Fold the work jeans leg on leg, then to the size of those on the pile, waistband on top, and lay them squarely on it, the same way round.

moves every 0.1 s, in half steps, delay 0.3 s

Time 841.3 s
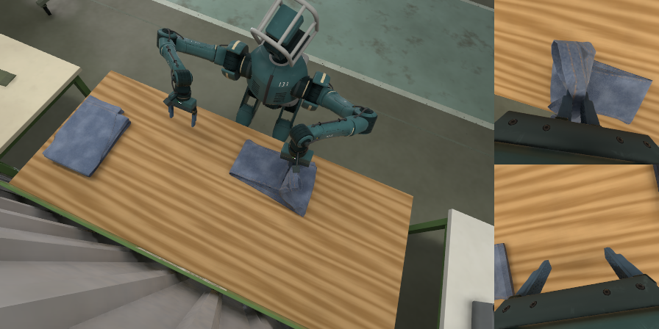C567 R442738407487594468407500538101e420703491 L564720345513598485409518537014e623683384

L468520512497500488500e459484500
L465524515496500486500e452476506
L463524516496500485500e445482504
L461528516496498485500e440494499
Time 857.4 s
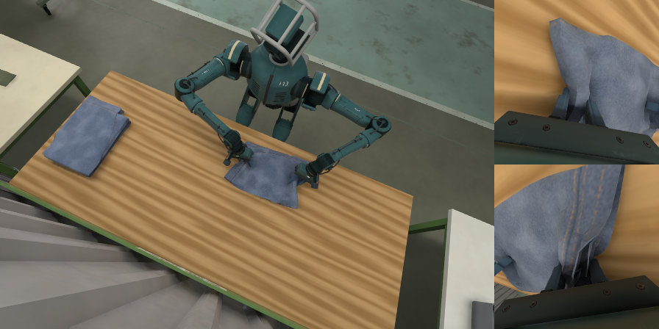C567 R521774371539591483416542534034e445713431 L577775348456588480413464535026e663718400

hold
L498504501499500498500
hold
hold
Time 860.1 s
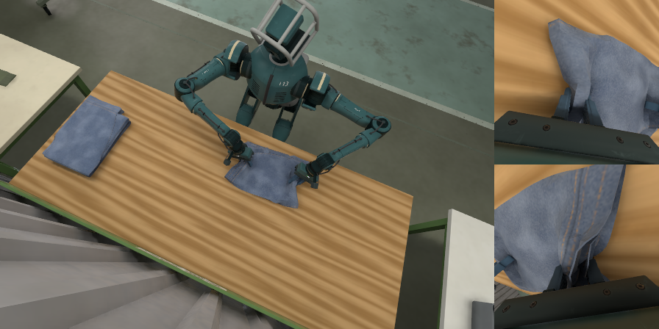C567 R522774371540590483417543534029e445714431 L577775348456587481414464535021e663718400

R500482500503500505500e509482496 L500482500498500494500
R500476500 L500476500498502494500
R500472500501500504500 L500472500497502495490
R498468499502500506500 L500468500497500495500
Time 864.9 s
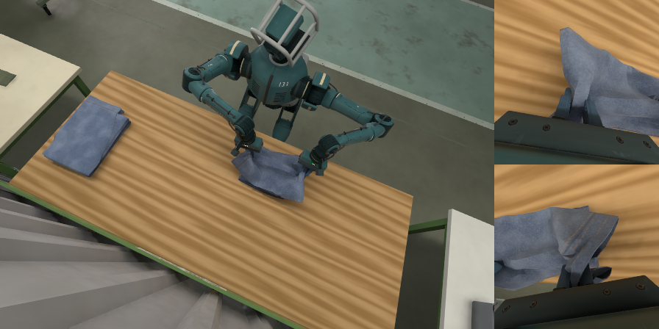C567 R524743370523597491410525537009e457694428 L579745348474593474408484537020e658707396

R513528495 L519532493
R513530495 L521534492501500502500
R511532495 L519538493501500504500
R511532493501500504500 L518538491501500504500
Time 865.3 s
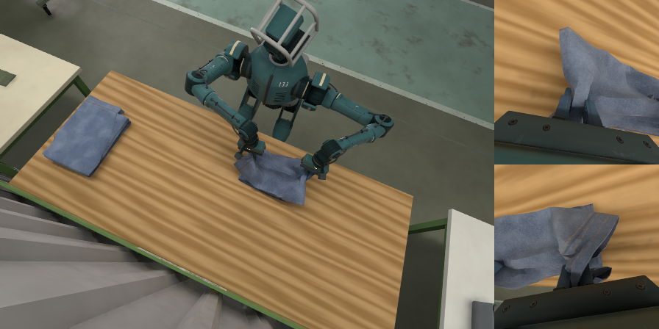C567 R527748369522597491410524537009e460695426 L582751346470592475409481537020e661710399

R511532493 L517538494501500504500
R509532496 L515538494501500504500
R508532498 L515538496501500504500
R508530498 L514536496503498503500
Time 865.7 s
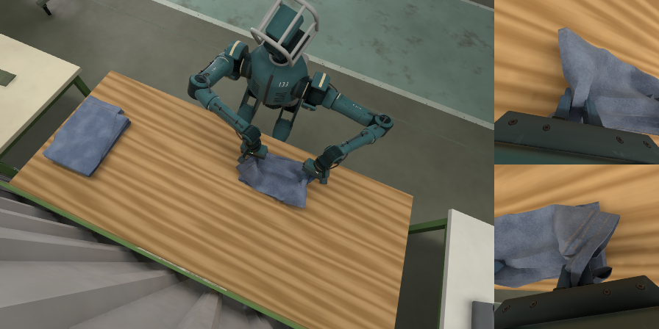C567 R531754368521597492410523537009e463698423 L585759345468592476410478537020e663714401

R506530498501500502500 L513534495503498503500
R505528497 L511532495501500504500
R503524497 L510528497
R502522499501500504500 L508526498501500502500
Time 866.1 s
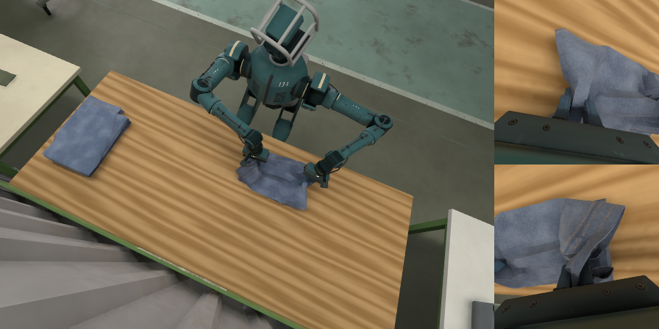C567 R533761367521597492410522537009e465701421 L587767344465591478411474536020e665717403

R500518500 L508522498
R499514498501500502514 L506518498502500501500
R492510502501500502507e500498500 L504512501
R489506505501500504514e499492502 L502508501
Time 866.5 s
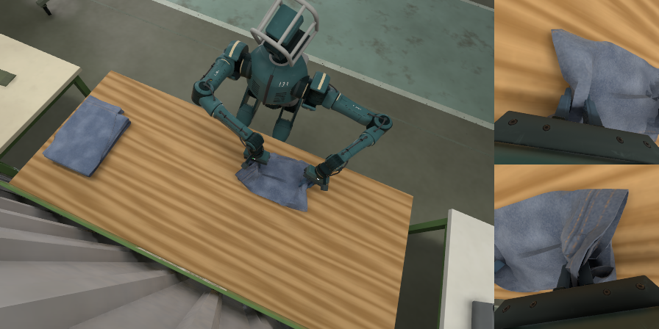C567 R534765366520598492409521537009e467704420 L589772343462590478411471536020e666718404

R487500505501500504500
R483500506503500503530
R485500506503500503500
R487500505501500504528
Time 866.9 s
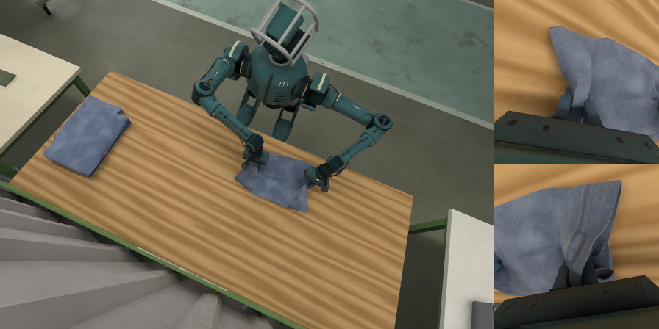C567 R533767367518598492409520537022e467703420 L589773343461590479411471536020e666719405

R485500506501500504500
R485500506501500504526
R485500506502500506500
R487500505503500505523
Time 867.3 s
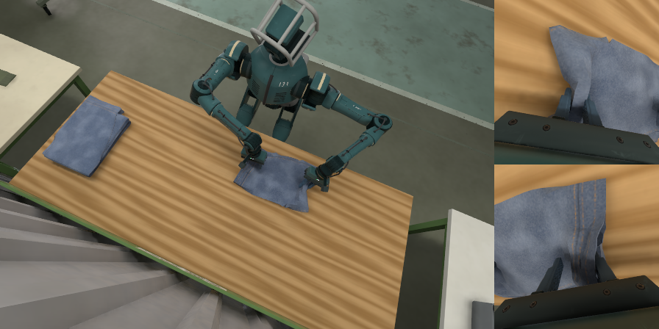C567 R530767368516599494409517537058e465703421 L589773343462590479411471536020e666719405

R487500505
R485500506501500504522
R485500506501500504500
R486500504501500504500
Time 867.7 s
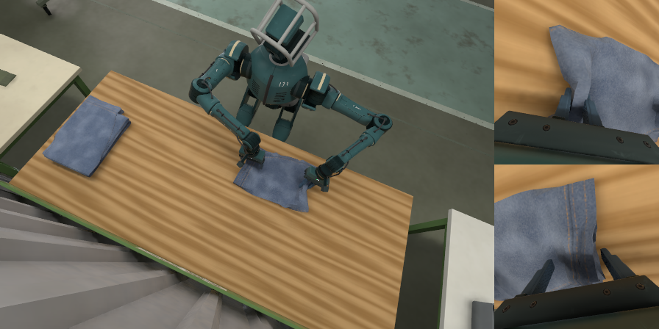C567 R526767369512599495408513537092e464702421 L589773343462590479411471536020e666719405

R492500502
hold
R500500500
hold
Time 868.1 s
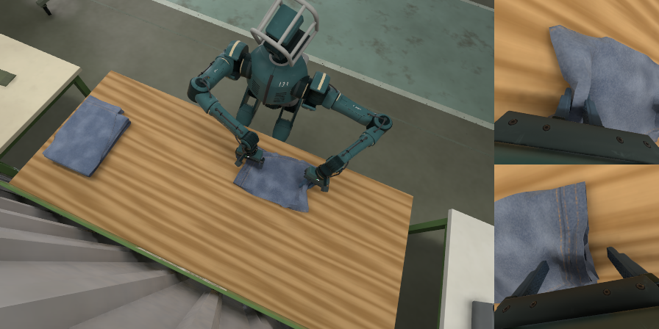C567 R523767370510599496408511537110e463701422 L589773343462590479411471536020e666719405

hold
R503500497
R505502497499500498500
R509502496499500496500
R511502493498500494500
R512504491498500494500
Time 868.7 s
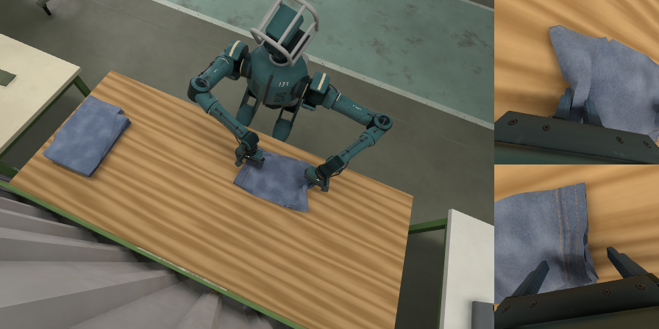C567 R524767370510599496408511537110e463702422 L589773343462590479411471536020e666719405

R513506493497500495500
R509510496497500495500
R503512497e498502501
R502516499
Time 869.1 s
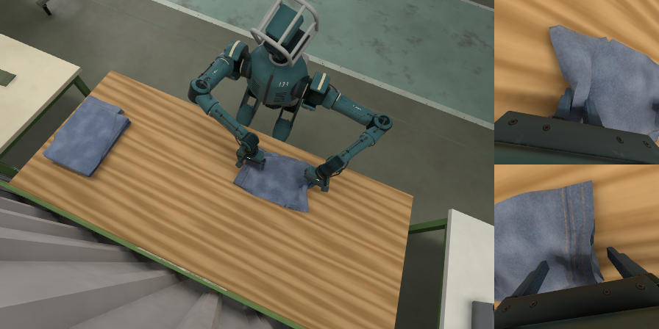C567 R526767369514599495408515537110e463703422 L589773343462590479411471536020e666719405

R502518499
R502522499
R500520500
R500518500
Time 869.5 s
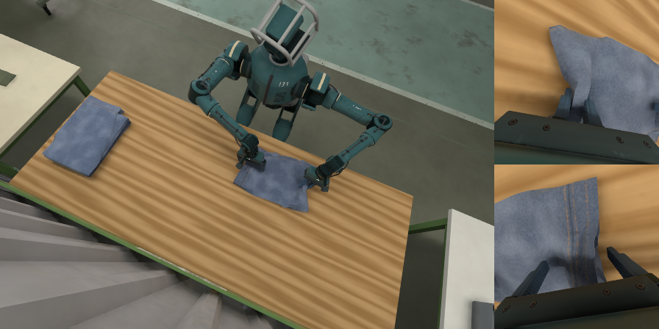C567 R527770368516599493409517537110e463704421 L589773343462590479411471536020e666719405

R500514500
hold
hold
R504502499499500498492
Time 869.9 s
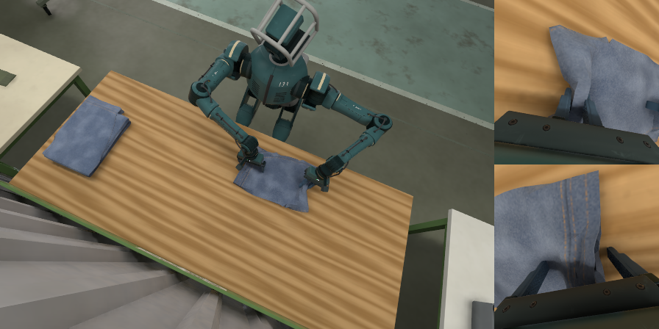C567 R527774368516599493409517537110e463706421 L589773343462590479411471536020e666719405

R507504496499500498484
R509504496499500498500
R509504496499500498488
R507502496499500496500
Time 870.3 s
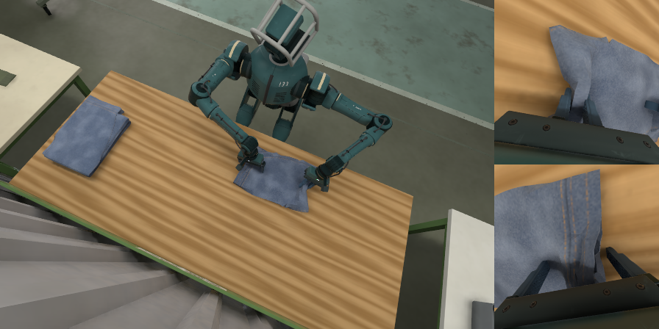C567 R528775368516598493409518537103e463707421 L589773343462590479411471536020e666719405

R507502496499500496492
R508502498499500496500
R508502498499500496490
R509502496498500494500
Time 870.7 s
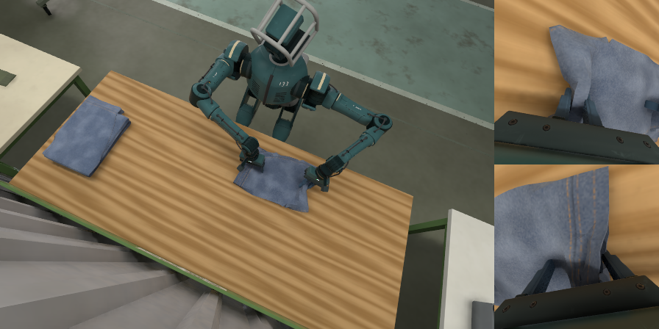C567 R529775367519598492409520537083e464707420 L589773343462590479411471536020e666719405

R509502496497500495492
R509502496497500495500
R509502496498500494490
R509502496498500492500
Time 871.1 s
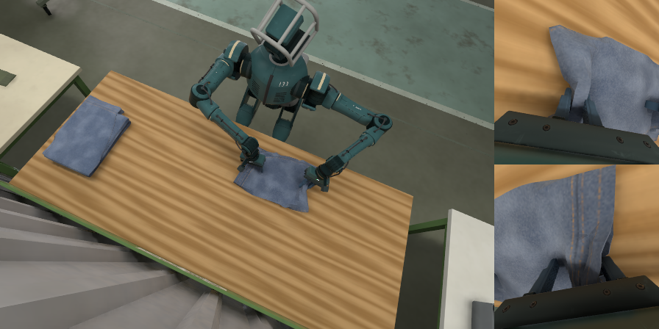C567 R531775366522597491410524537066e464709420 L589773343462590479411471536020e666719405

R509504496496500493490
R509504496496500491500
R507504496497500488491
R508502498495500487500e485508506
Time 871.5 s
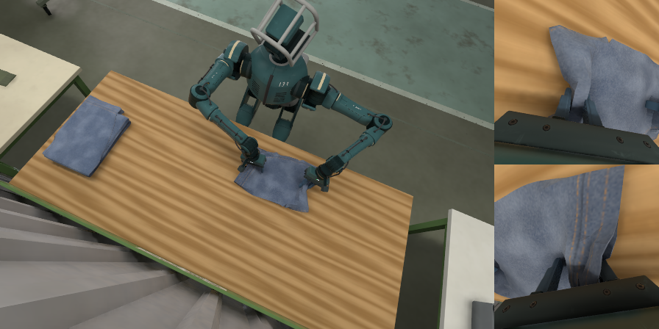C567 R533774366527596489411529536051e463710420 L589773343462590479411471536020e666719405

R508504498495500487490e487506505
R509502496495500489500
R507504496497500490500
hold
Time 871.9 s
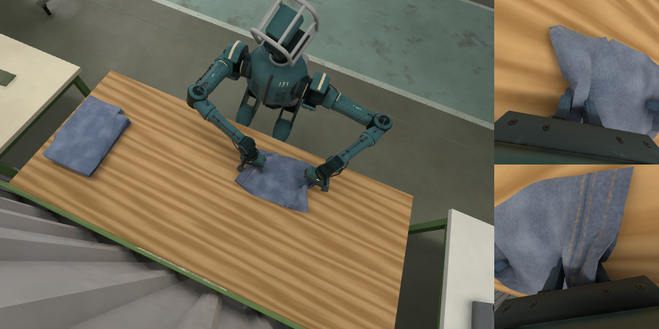C567 R535774365536592485415539535037e460712421 L589773343462590479411471536020e666719405

R504504499
hold
R502504499500500500490
hold
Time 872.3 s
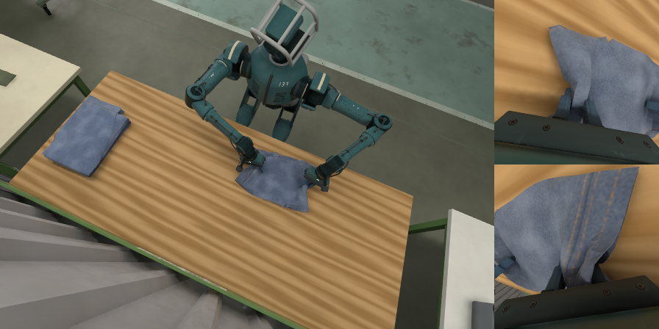C567 R536774364541590483417544534033e458713422 L589773343462590479411471536020e666719405

R502504499
hold
R500506500501500502490
R500506500501500502490
R500508500501500502490
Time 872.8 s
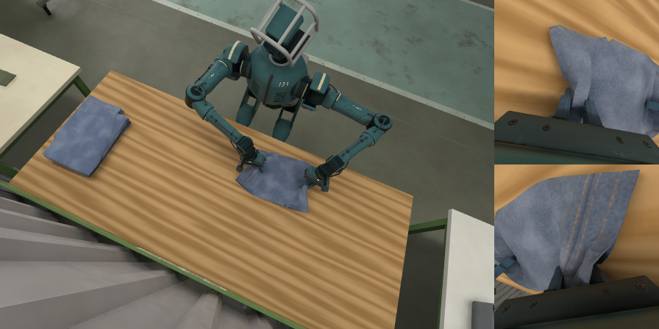C567 R536774364541590483417544534028e458713422 L589773343462590479411471536020e666719405

hold
R499508502502500501490
hold
hold
hold
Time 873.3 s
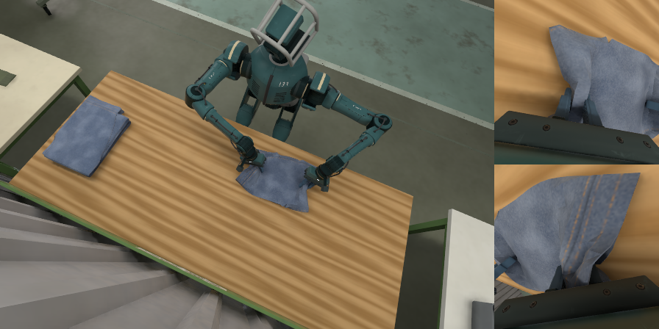C567 R536773364541589483417545534025e458713422 L589773343462590479411471536020e666719405

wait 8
R500504500 L498500501
R502500499 L498498501
R502496499 L498494501
R502492499501500504500 L496490501
R504486499 L496486501
R504480499501500504500 L496484501
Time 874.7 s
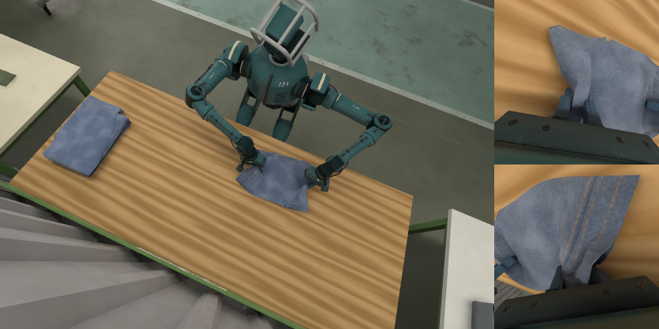C567 R537773364541590483417545534024e458713422 L589773343462590479411471536020e666719404

R506476498 L494482502e495488497
R507474496502500501500 L492480502
R507474496501500502490 L492476502
R507470496501500502500 L493476504
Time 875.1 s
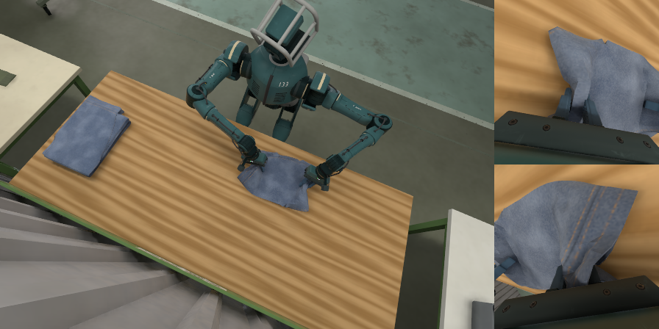C567 R537770364539591484416542534023e459711422 L589770344462590479411471536020e666718404

R507468496 L491472504
R509468496 L489470505
R509470496 L489470505
R507468496 L491470504
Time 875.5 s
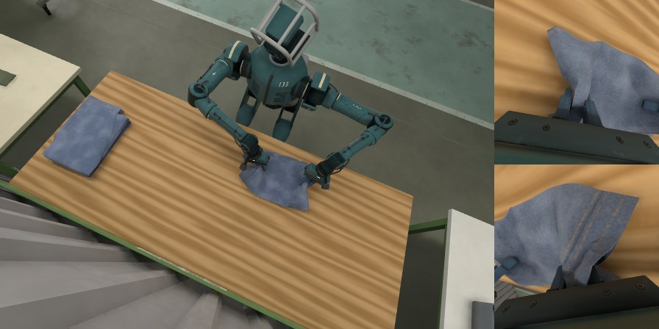C567 R539765363538591484416541535022e462708421 L587765344462590479411471536020e665716404

R504466499 L494468502
R502464499 L496466501
R502464499e507478502 L500464500
R500464500 L500464500
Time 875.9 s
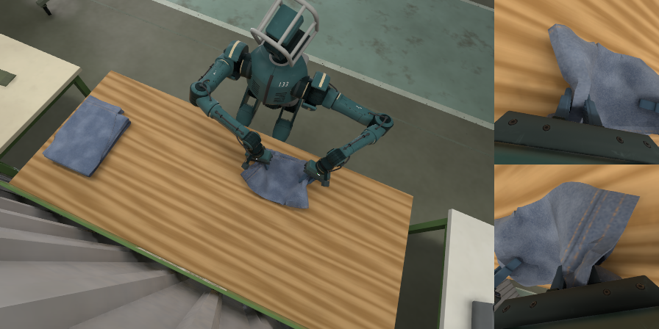C567 R541758362538591485416541535022e464706421 L585759345462590479411471536020e664715403

R501464502 L501464502
R498464501 L500464500
R500464500 L500466500
R500466500 L500468500
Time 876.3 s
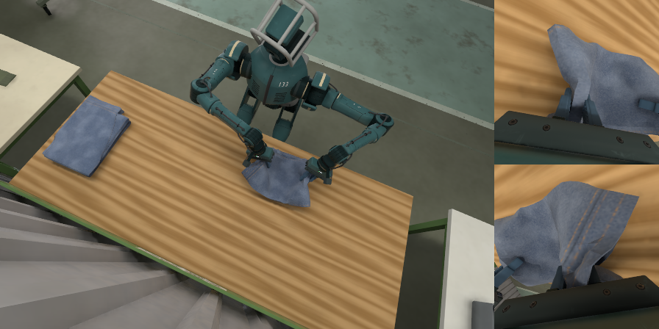C567 R541751362538591485416541535022e465702421 L584752345462590479412471536020e664714402

R500468500 L500468500
R500470500 L501470502
R501472502 L501472502
R501474502 L500474500
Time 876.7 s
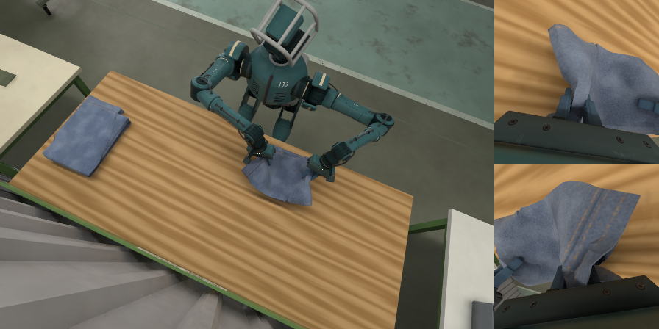C567 R541744362538591485416541535022e466699422 L584745345461590479412471536020e663712401

R498476501 L500478500
R498478501 L500480500
R500482500 L500482500
R500486500 L500486500
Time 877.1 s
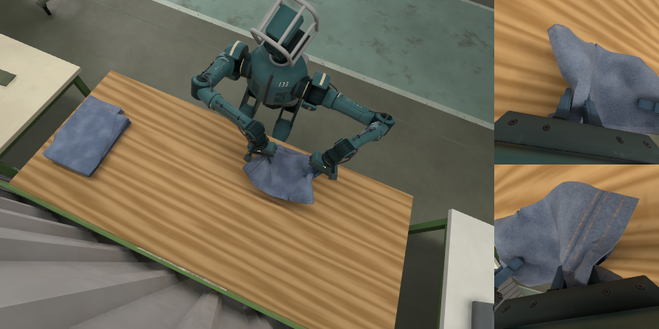C567 R541739362538591485416541535022e466697422 L584739345462590479412470536020e662710401

L500492500
L501496502
hold
hold
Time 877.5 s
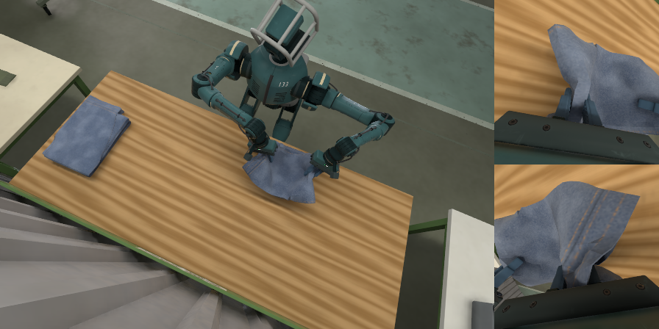C567 R541735362538591485416541535022e467695423 L584736345461590479412470536020e661709400

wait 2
B501497498
B502492494
B503487490
R496496501 B505483488
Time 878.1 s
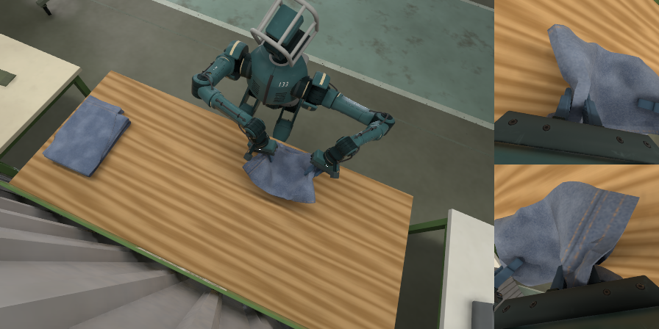C567 R541735362538591485416541535022e467695422 L584736345461590479412470536020e662709400

B506480485
B507476482
B507472480
B508469478
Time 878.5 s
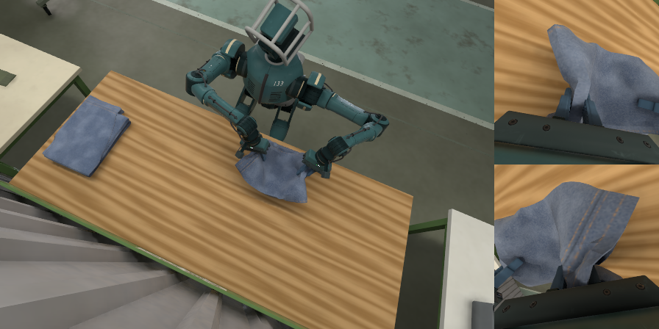C567 R532735363537591484417541537022e461695425 L574736345461590480413470539020e655709398

B508467476
L500498500 B509465474
B509463473
B510462473
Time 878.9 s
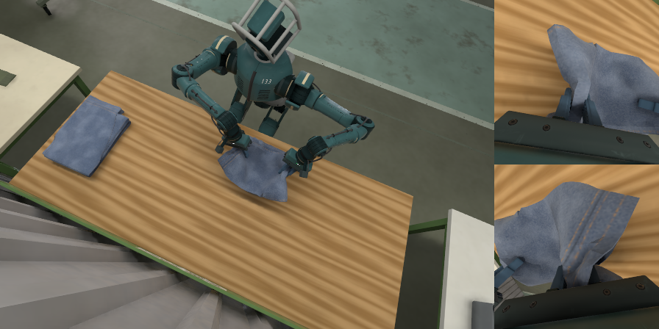C567 R512735367536591481419541542022e446695432 L553736346460590483415470544020e638709394

B510462472
B510462472
B510462472
B510462473
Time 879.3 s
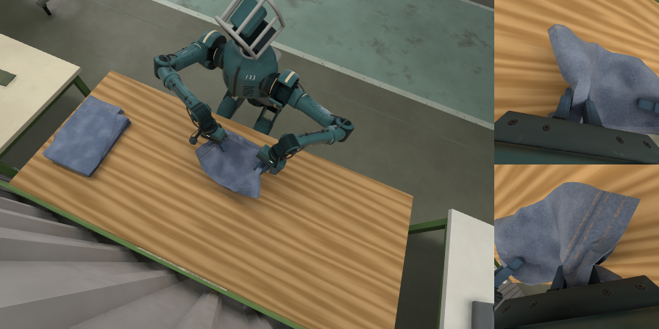C567 R486735373535591478423541548022e426695444 L526736349458590486419470551020e615709390

B509464473
B508466475
B508469477
B508471479
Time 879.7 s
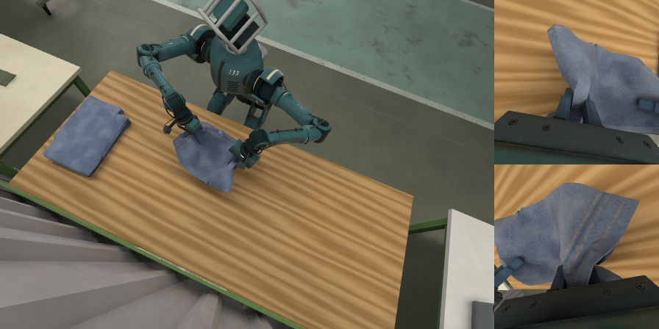C567 R461735381533591476427541555022e407695457 L498736354457590490424470557019e590709387

B507474481
B506478484
B505482487
B504486490
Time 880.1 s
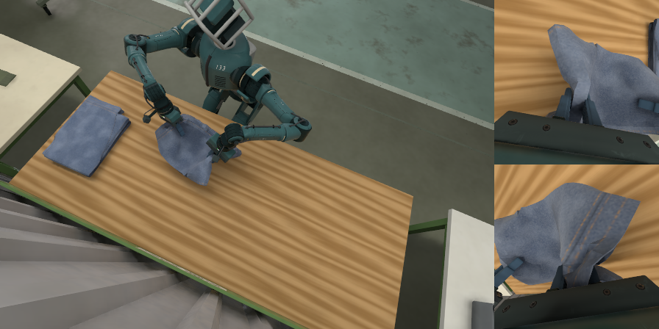C567 R441735390531591473431541560022e392695469 L476736360457590493428471562019e569709387

B503490493
B501495496
B501498497
B503497496
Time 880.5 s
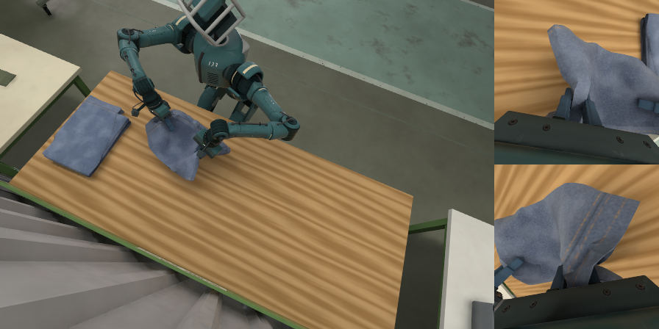C567 R430735395530591472433541562022e383695477 L464736364457590494430471565019e557709387

B505495494
B504496495
B502498498
B501499499
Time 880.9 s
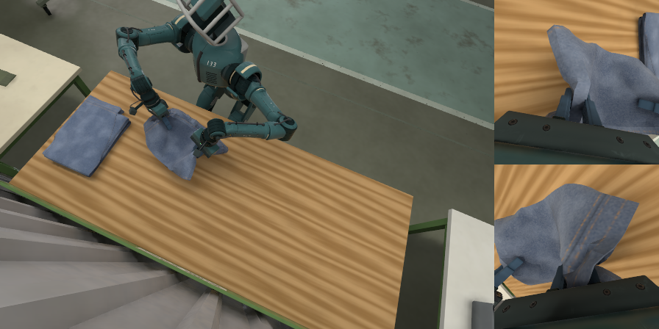C567 R428735396529591472434541563022e381695479 L461736364456590495431470566019e554709387

B501498499
B502498497
B503497496
B504496496
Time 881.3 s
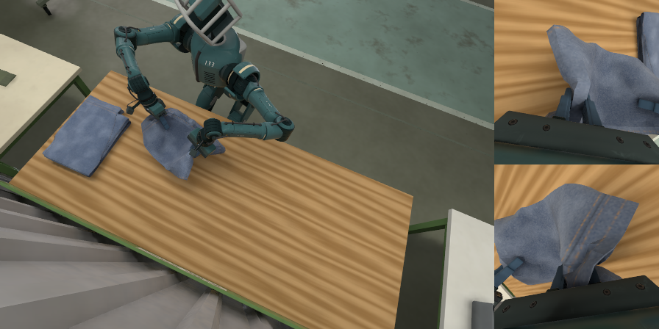C567 R425735396529591472434541563022e379695480 L459736364456590495431470566019e551709386

B504496496
B504495494
B505495493
B506494493
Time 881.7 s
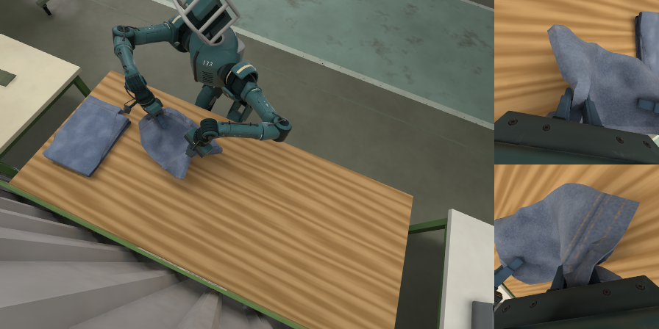C567 R422735397529591471435541564022e377695481 L455736364456590495432470567019e548709386

B506494493
B506493492
B507493492
B507493492
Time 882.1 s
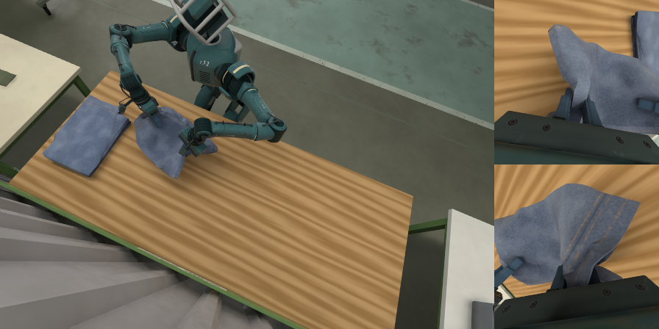C567 R417735398528591471436541565022e373695482 L449736365456590496433470568019e543709384

B507493491
B507492491
B508492491
B508492491
